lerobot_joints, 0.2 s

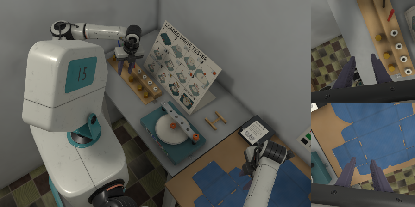R joints 122 53 -118 87 -71 89 -125, 497 -349 1040, 0 1 -100, -43 -90 -1, 40. L joints 102 67 -99 105 -85 104 -63, 393 390 977, -17 15 -97, 96 -17 -20, 42. Torso joints 369. Base. Camera 41 -422 1997, 31 46 -83, 85 -53 2
{"right_j1.pos": 122.4, "right_j2.pos": 53.3, "right_j3.pos": -118.1, "right_j4.pos": 86.7, "right_j5.pos": -70.9, "right_j6.pos": 89.5, "right_j7.pos": -125.5, "right_grip.pos": 31, "left_j1.pos": 102.4, "left_j2.pos": 66.7, "left_j3.pos": -99.0, "left_j4.pos": 104.5, "left_j5.pos": -85.5, "left_j6.pos": 104.4, "left_j7.pos": -63.4, "left_grip.pos": 33, "t1.pos": 368.8, "forward.pos": 0.0, "left.pos": 0.0, "turn_left.pos": 0.0}

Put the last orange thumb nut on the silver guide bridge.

{"right_j1.pos": 122.4, "right_j2.pos": 53.2, "right_j3.pos": -118.1, "right_j4.pos": 86.7, "right_j5.pos": -71.0, "right_j6.pos": 89.5, "right_j7.pos": -125.5, "right_grip.pos": 31, "left_j1.pos": 101.5, "left_j2.pos": 71.2, "left_j3.pos": -99.5, "left_j4.pos": 102.6, "left_j5.pos": -88.6, "left_j6.pos": 105.0, "left_j7.pos": -60.7, "left_grip.pos": 33, "t1.pos": 368.8, "forward.pos": 0.0, "left.pos": 0.0, "turn_left.pos": 0.0}
